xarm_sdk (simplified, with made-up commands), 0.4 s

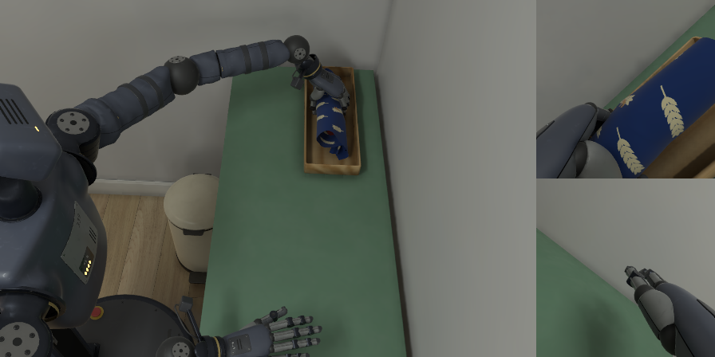R 493 -132 55, 51 17 -85, 84 14 53, 30, tips 55 104 75, 27 143 96, 4 154 102, -17 145 97, -39 121 88. L 663 550 39, 0 0 -100, -98 19 0, 55, tips 20 -13 124, 19 -88 125, 3 -77 128, -13 -80 122, -28 -84 109. Base. Camera 461 -510 1107, 2 61 -79, 100 -2 1
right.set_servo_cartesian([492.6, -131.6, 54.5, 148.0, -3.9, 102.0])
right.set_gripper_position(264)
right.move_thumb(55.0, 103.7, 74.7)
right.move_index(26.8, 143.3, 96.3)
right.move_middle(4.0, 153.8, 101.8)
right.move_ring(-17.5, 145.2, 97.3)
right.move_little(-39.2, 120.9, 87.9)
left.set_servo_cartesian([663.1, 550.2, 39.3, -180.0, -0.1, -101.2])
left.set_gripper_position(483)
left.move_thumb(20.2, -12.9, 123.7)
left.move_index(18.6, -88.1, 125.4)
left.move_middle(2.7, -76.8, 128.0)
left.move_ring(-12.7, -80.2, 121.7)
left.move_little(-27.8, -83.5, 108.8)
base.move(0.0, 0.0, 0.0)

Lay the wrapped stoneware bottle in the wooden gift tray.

right.set_servo_cartesian([491.5, -132.5, 55.1, 147.8, -4.0, 101.9])
right.set_gripper_position(261)
right.move_index(26.8, 143.7, 96.0)
right.move_middle(3.9, 153.8, 101.8)
right.move_ring(-17.7, 144.4, 97.6)
right.move_little(-40.2, 122.9, 84.9)
left.set_servo_cartesian([670.2, 548.9, 23.8, -179.8, 0.4, -101.1])
left.set_gripper_position(341)
left.move_thumb(18.9, -50.7, 114.7)
left.move_index(20.7, -73.7, 126.4)
left.move_middle(4.1, -54.6, 121.7)
left.move_ring(-12.5, -75.9, 121.1)
left.move_little(-27.8, -79.5, 109.8)
